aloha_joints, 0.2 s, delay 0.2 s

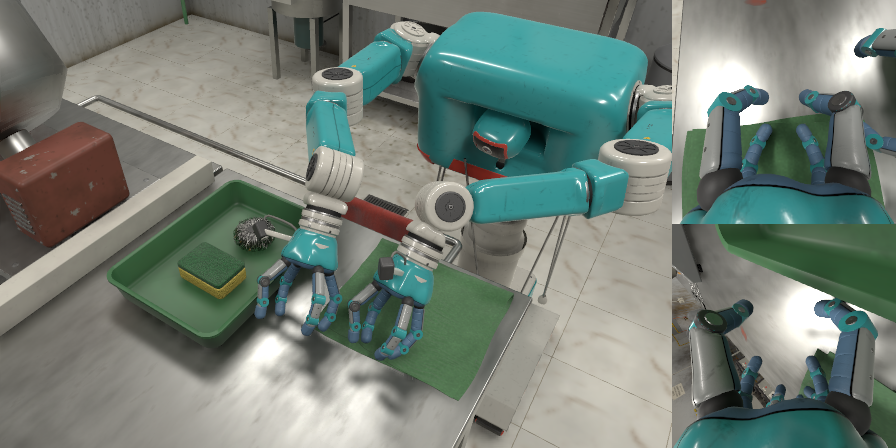R joints 101 21 -68 39 66 -58 -102, 771 -71 43, 68 12 -72, -63 60 -49, 86, tips 0 -50 123, 49 0 123, 0 49 124, -49 0 123. L joints 105 24 -83 53 -113 58 10, 740 46 34, 71 -6 -70, 43 -75 50, 47, tips 0 31 123, 31 0 123, 0 -30 123, -31 0 123. Torso joints 265. Camera 1172 270 672, -63 -42 -65, -55 83 0
[1.838, 0.425, -1.453, 0.920, -1.968, 1.013, 0.182, 0.38, 0.000, 0.031, 0.123, 0.031, 0.000, 0.123, 0.000, -0.030, 0.123, -0.031, 0.000, 0.123, 1.761, 0.375, -1.194, 0.681, 1.156, -1.011, -1.774, 0.68, 0.000, -0.050, 0.123, 0.049, 0.000, 0.123, 0.000, 0.049, 0.124, -0.049, 0.000, 0.123, 0.265]

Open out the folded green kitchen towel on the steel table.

[1.821, 0.419, -1.461, 0.919, -1.981, 0.998, 0.193, 0.38, 0.000, 0.030, 0.123, 0.031, 0.000, 0.123, 0.000, -0.030, 0.123, -0.031, 0.000, 0.123, 1.742, 0.372, -1.198, 0.685, 1.144, -0.995, -1.765, 0.68, 0.000, -0.050, 0.123, 0.050, 0.000, 0.123, 0.000, 0.050, 0.124, -0.049, 0.000, 0.123, 0.265]
